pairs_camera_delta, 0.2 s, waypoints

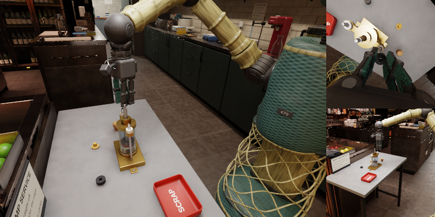R -138 -35 652, -3 87 48, -66 -38 65, 24. Base. Camera 496, 3 -87 -48

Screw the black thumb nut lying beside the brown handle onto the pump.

position x=-3 y=+2 z=-5 grip=-24 | base forward=+0 left=+0 turn_left=+0.0
